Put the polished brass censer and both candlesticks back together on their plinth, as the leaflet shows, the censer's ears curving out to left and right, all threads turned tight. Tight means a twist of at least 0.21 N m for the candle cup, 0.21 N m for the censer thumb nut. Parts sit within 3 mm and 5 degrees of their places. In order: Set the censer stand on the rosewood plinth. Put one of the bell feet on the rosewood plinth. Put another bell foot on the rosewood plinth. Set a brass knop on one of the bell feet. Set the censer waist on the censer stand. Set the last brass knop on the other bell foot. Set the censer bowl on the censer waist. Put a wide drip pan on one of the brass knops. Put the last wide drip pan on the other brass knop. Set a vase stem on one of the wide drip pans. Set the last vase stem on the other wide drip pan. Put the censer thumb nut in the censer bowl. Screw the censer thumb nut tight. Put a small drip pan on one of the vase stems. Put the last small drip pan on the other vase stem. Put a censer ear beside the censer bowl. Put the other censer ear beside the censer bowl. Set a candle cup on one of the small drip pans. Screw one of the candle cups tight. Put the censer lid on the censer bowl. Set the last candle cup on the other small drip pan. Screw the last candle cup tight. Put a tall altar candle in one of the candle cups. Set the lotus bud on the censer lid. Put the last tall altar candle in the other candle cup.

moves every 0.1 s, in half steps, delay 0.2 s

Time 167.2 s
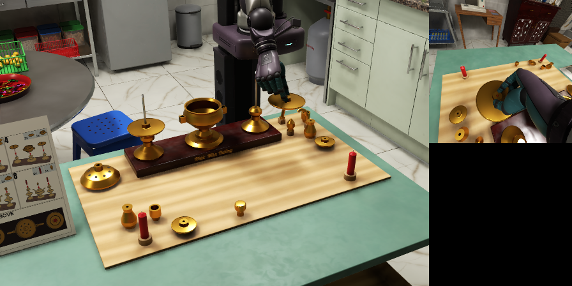C530 R547652583540591490476500403009t515529624i515561626m506545563r490542556l478541551e515539671

R470434533500478498500
R467428535498476498500e393526585
R464422540498472498500
R461412548500468498500
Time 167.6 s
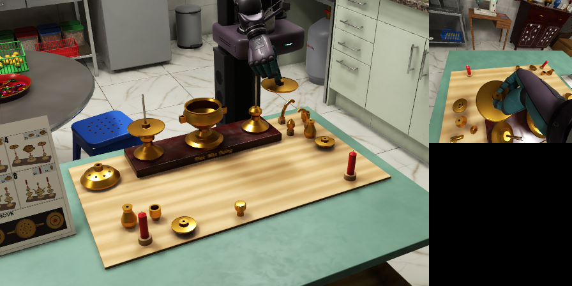C530 R541641589541591496489500401009t515529624i515561626m506545563r490542556l478541551e496541685

R456416551500468498500
R462444544498474498500
R471480536498480498500
R479502529500484498500e466528522
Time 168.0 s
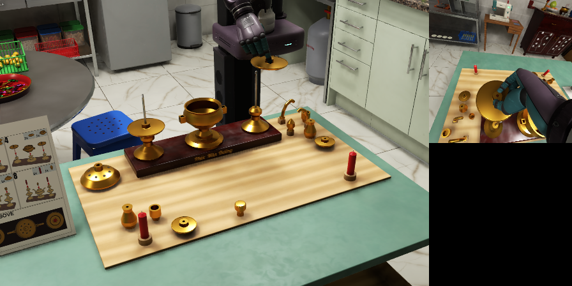C530 R534627598541591503507500400009t515529624i515561626m506545563r490542556l478541551e480549701

R479510527502486498500t504517495l500501500e505496517
R481512529504486499500e555458510
R481512525502488500500e587436501
R484520520498492500500e568452492
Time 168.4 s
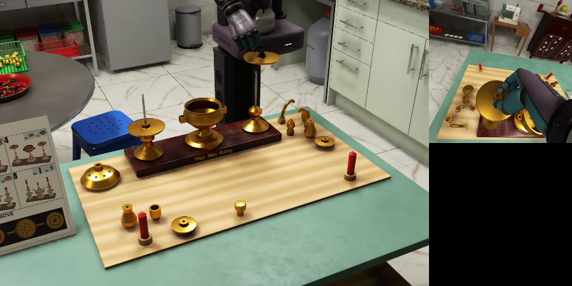C530 R530629603541591507516501401009t516529624i515561626m506545563r490543556l478542551e480549704

R488526512498494500500e526482490
R490522508e499502492
Re494504497
hold
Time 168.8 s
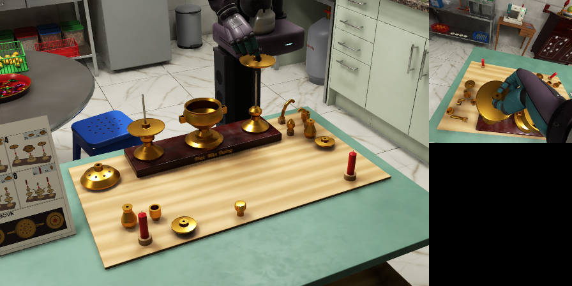C530 R528633605541591509520500402009t516529624i515561626m506545563r490543556l478542551e488543703

hold
hold
hold
R500500500
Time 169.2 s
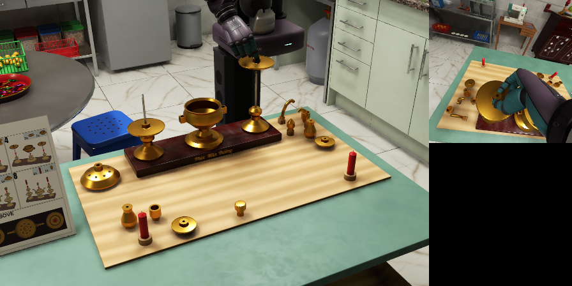C530 R527633606541591509520500402009t516529624i515561626m506545563r490543556l478542551e487543703

R500504498498500500500
R500508498
R500510498498500498500
R498510498
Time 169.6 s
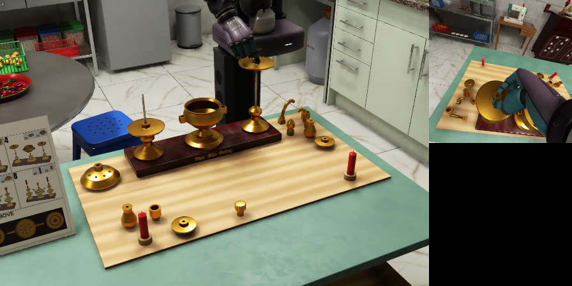C530 R527634605541591509521500402009t516529624i515561626m506545563r490543556l478542551e486544703

R498512500
R500512500
R502512502
R502510500
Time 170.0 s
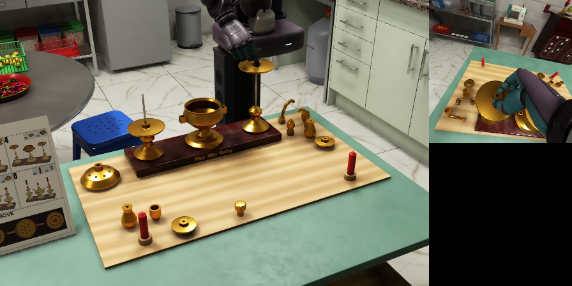C530 R527637605542590508520499402009t517529624i515561626m506545563r490543556l478542551e484546701

R500512500t501518495
R500512500
R500512502
R502498500
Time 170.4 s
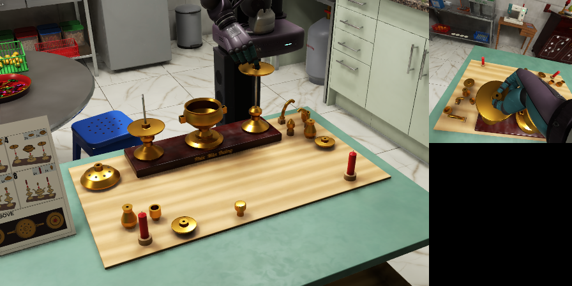C530 R527638605542590508520499402009t517529624i515560626m506545563r490543556l478542551e483546700

hold
hold
hold
hold
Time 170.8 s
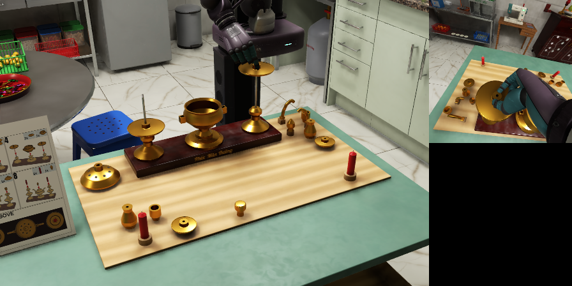C530 R527638605542590508521500402009t517529625i515560626m506545563r490543556l478542551e483546700

hold
R500498502
hold
hold
R500498502
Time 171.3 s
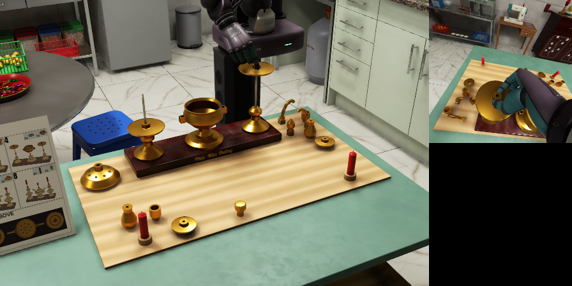C530 R527638605542590508520499402009t516529625i515560626m506545563r490543556l478542551e483546701

hold
R498498500
R500498498
hold
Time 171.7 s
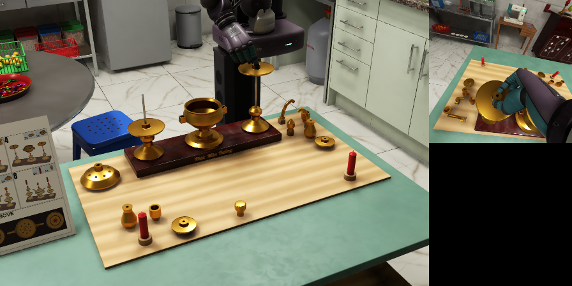C530 R527638605542590508520499402009t516529625i515560626m506545563r490543556l478542551e483546701

R502498498
hold
R504498501
hold
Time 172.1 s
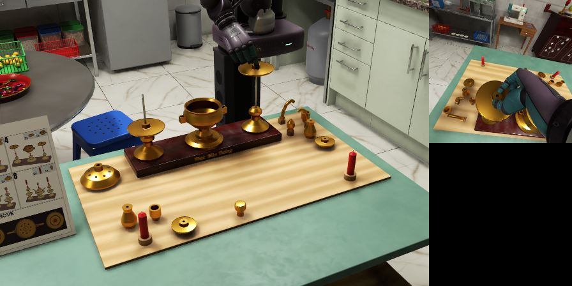C530 R527638605542590508521500402009t516529625i515560626m506545563r490543556l478542551e483546700

R502500502
hold
R500502502t500518494
R500506500
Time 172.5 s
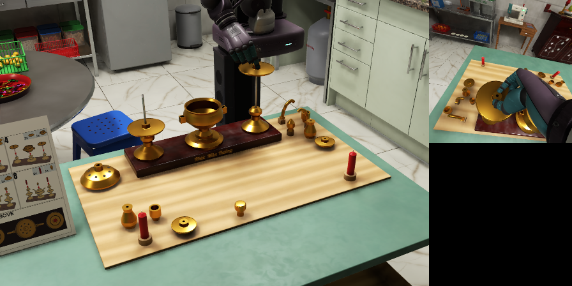C530 R527638605542590508520499402009t516529625i515560626m506545563r490543556l478542551e484546701

R500508500
R500512500
R500498500
hold
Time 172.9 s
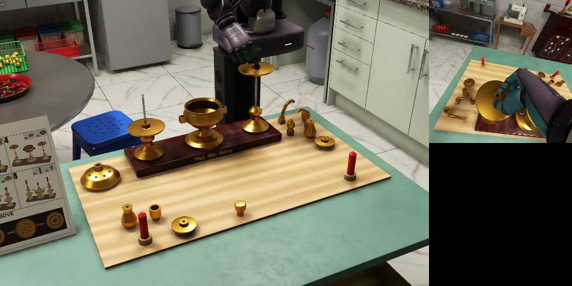C530 R527638605542590508520499402009t516529624i515560626m506545563r490543556l478542551e483546700

R502498500
hold
hold
hold
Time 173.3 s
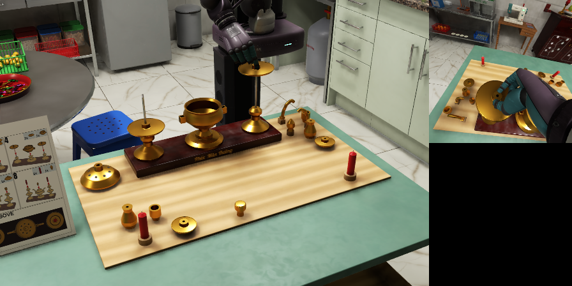C530 R527638605542590508520500402009t515529624i515560626m506545563r490543556l478542551e483546701

hold
R502498502
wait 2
R498500502t503517495
hold
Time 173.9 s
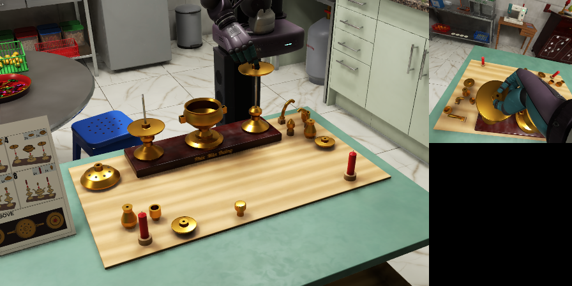C530 R527638605542590508520499402009t514529624i515560626m506545563r490543556l478542551e484546701

R496500499
R498498498
R503498496
hold
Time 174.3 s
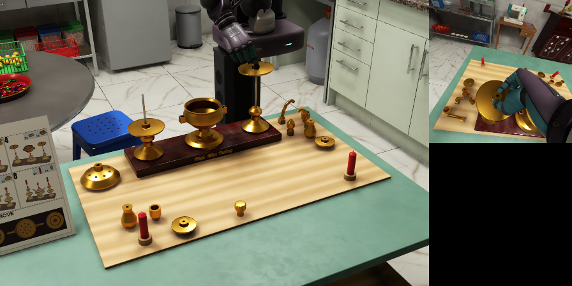C530 R527638605542590508520499402009t515529624i515560626m506545563r490543556l478542551e483546701

R504498499
R504498501
R504498503
R502498502
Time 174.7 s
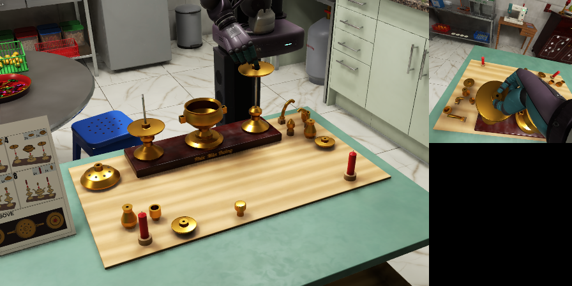C530 R527638605542590508521500402009t515529624i515560626m506545563r490543556l478542551e483546700

R500500502
R498504500
R498506500
R500508500
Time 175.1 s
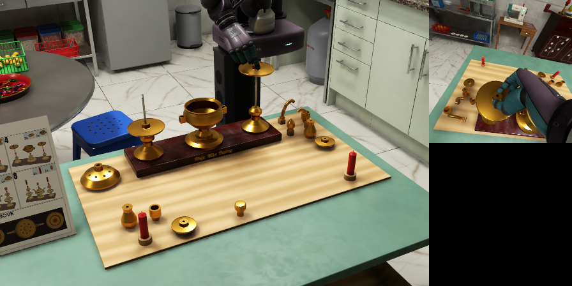C530 R527638605542590508520499402009t515529624i515560626m506545563r490543556l478542551e483546700

R500506502
R502504502
hold
hold
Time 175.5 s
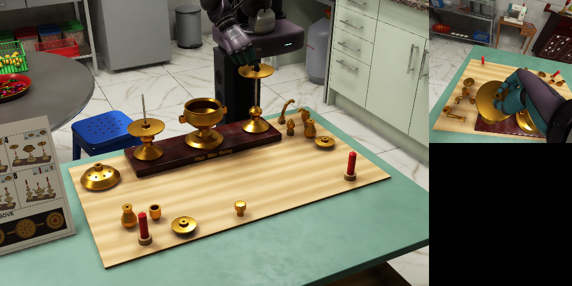C530 R527640605542590508520499402009t515529624i515560626m506545563r490543556l478542551e482547700

R502526502
R502556502
R500588502
R500600500
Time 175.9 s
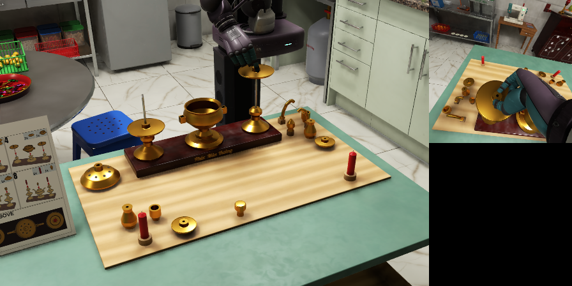C530 R527643605542590508520499402009t515529624i515560626m506545563r490543556l478542551e480549698

R500598502
R502586502
R500562502
R502538502
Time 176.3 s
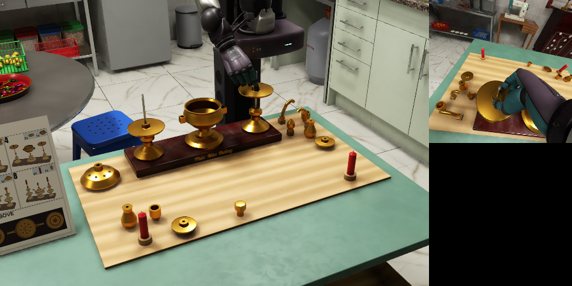C530 R527660605543590508521499402009t515529624i515560626m506545563r490543556l478542551e470560689

R500516502
hold
hold
R500498500
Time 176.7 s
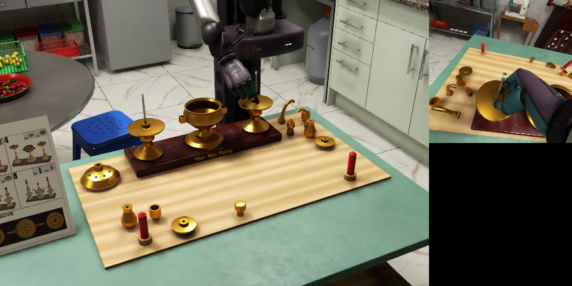C530 R527667605542590508520499402009t516529624i515560626m506545563r490543556l478542551e468563686

hold
hold
R502498502
R500498502
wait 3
Rt503517495i503484494
R502500500t501508498i501492498
R500498502t500499500i500501500
R494476501t500498500i500502500
R486448498500496500500t500496500i500504500
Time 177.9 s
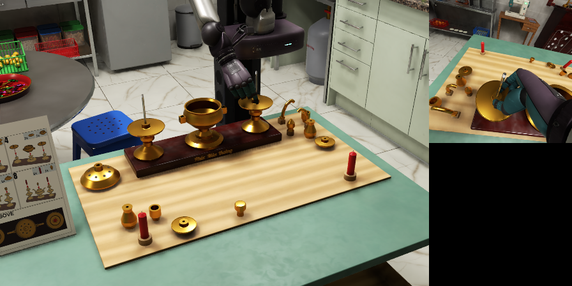C530 R527667605542590508520499402009t516529624i516560626m506545563r490543556l478542551e468563686

R491414496500482500500t500489500i500513499m500499503r500499502l500499502
R499396496500468500500t499478500i499524500m500499504r500499504l500499503
R511390496500458500500t499482500i499522500m500499507r500497505l501498506
R521394498500454500500i500514500m500500506r500499506l501499503
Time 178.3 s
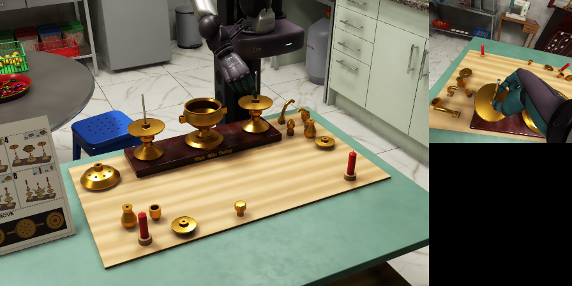C530 R525657604541590511526499404021t516521624i515569626m506545564r490542557l478542552e472557692

R535412498502454500500m500500506l501498504
R551436497502452500500m500499505r500501503l501499503
R570466494500452500500r500500502
R587492491500454500500r500500502l500500502
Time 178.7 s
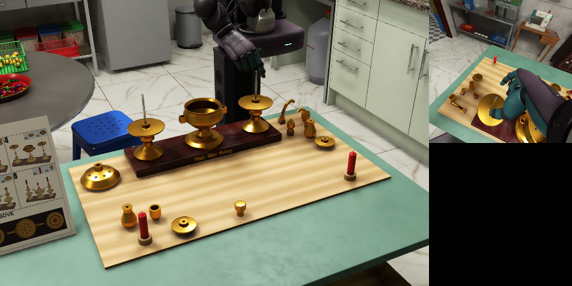C530 R529639604536591522552500414045t515506624i515588626m506544572r490540563l479539557e476554690

R599516491500454500500
R605534492500454500500
R601550494500454500500
R592562494500454500500
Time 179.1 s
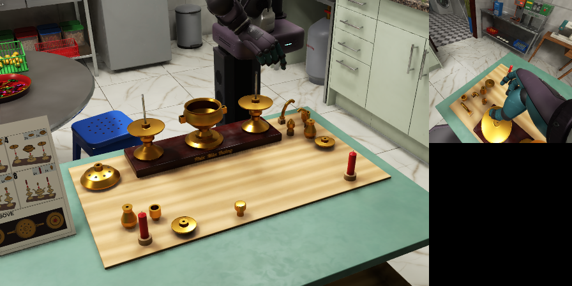C530 R544638603528591531574500433045t515506624i515588626m506543574r490541565l479539559e477559675

R582574496500454500500
R571584499500454500500
R559594498500454500500
R549602499498454500500
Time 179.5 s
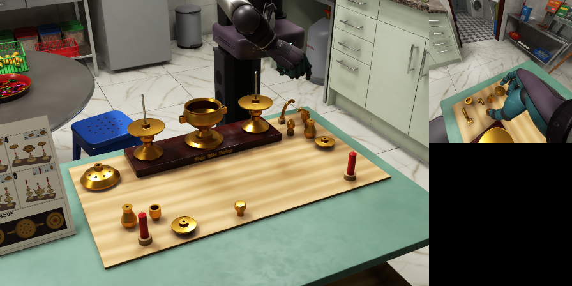C530 R560650602518590539590500457045t515506624i515588626m506543574r490541566l479539560e480570655

R545608500498454500500
R540608501498458500500
R530594501500468500500
R518572501500482500500
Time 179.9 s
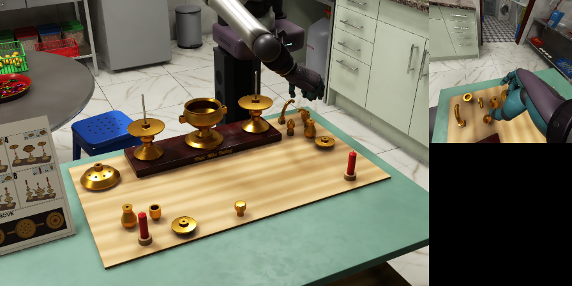C530 R568666601508590542598500481045t515506624i515588626m506543574r490541566l479539560e485581642

R506542503
R502516502498498500500
hold
hold
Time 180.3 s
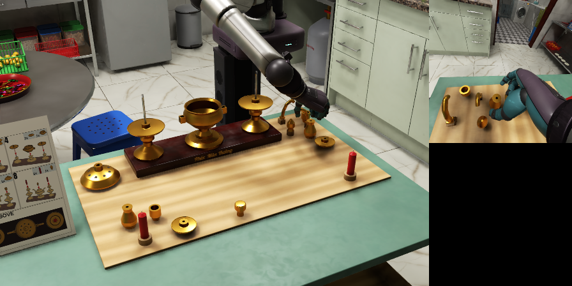C530 R572680601502590543600500496045t515506624i515588626m506543574r490541566l479539560e491592634

hold
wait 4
R502518502t500505500i500496500
R502538502
R502556502t500505500i500496500e502542486
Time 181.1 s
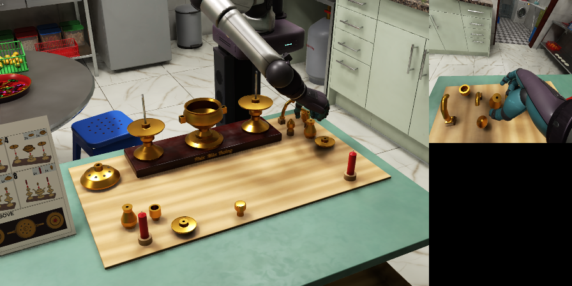C530 R572681601502591542600500496045t515506624i515588626m506543574r490541566l479539560e491593633

R500560502t500504500i500496500e500544488
R500554502t500504500i500496500e502540488
R500544502i500495500e504530491
R500528502t501503500i500495500e503518494
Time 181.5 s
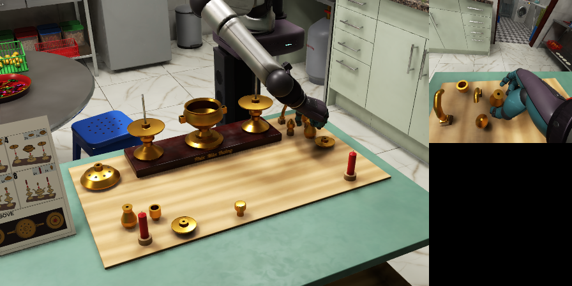C530 R572690601502590543600500496036t515512624i515582626m506543574r490541566l479539560e491600631

Rt501503500i500495500e503510496
Rt500504500i500495500
Rt500504500i500495500
Rt500504500i500494500
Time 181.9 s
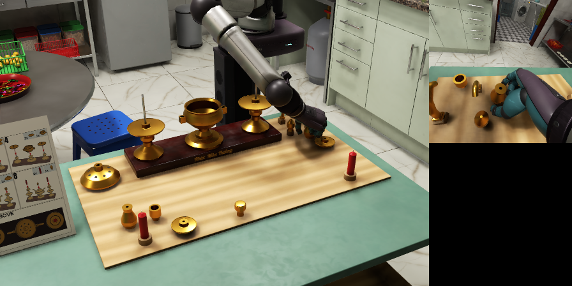C530 R572695601502590543600500496029t515515624i515576626m506543574r490541566l479539560e491602630

Rt500504500i500494500
Rt500504500i500499500
Rt500499500i500498499
Rt500505499i500493498m500500499l500500499
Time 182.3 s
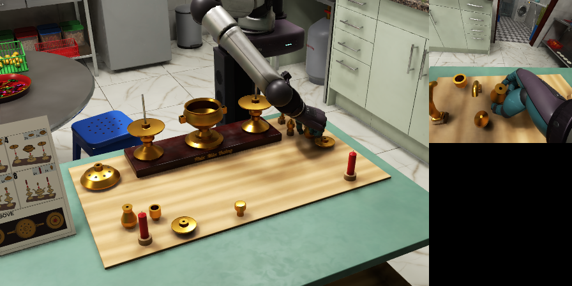C530 R572695601502591542600500496023t515519624i515572626m506543574r490541566l479539560e491602630

Rt500510498i501487497m500500497r500500497l500500497
Rt501515497i502484496l501500497
R500494502i502485497m500500497
R500472502m500500497r500500497l501501498
R498444502500502500500t501509498i501490498m500500497l501501498
R489410502500506500500t501508499i501493499m500500497r500500497l500500498
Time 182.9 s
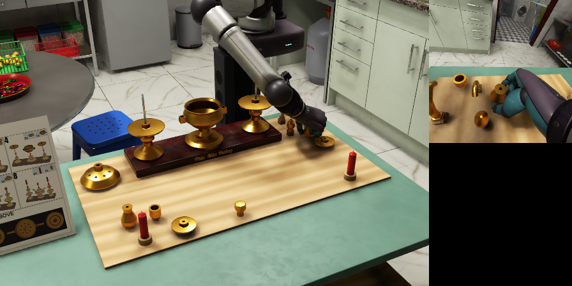C530 R572695601502591542600500496021t515521624i515569625m506543571r490540563l479539557e491601631

R477388504500510500500t501506499i500494499m500500497r500500497l500500498
R460376505500514500500t501508499i501493499m500500497l500500498
R446378507500514500500t501509499i501491498m500500497r499501497l500501498e458424564
R432386508500514500500t500509499i501490498m500500497l500501498
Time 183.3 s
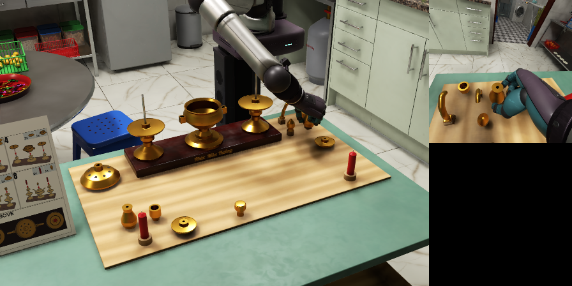C530 R570679601503591542600500492020t515521624i515569625m506543567r491540559l479540554e487588637

R421392508502514500500t500509499i501491498m500501498
R432410508502512500500t499500502i499501502m500500510r500499509l500498507
R458446507t499499502i499503503
R485478503t499500501i499502502
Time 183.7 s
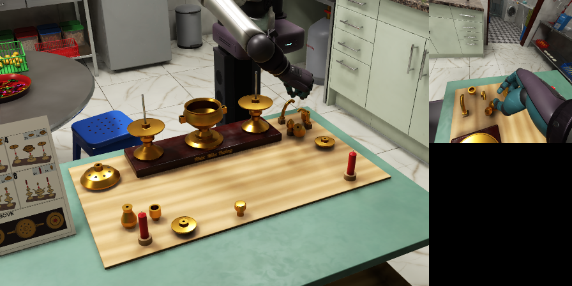C530 R557659602507591541599500483002t516533623i517556623m506544564r490541557l478541552e480576650

Rt500505500i500496500
Rt500506500i501494500
Rt500505500i500495500
Rt500505500i501495500
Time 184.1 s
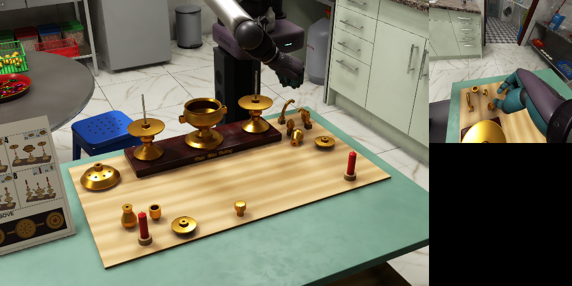C530 R554654603508590542598500481002t515534624i516558626m507543574r490540566l478539559e479575652

R502506500502502500500t500492500i499506500
R507528493509504497500t500479500i499523500
R515554482515508495500t500471500i499529500
R523584474524510492500i499525500
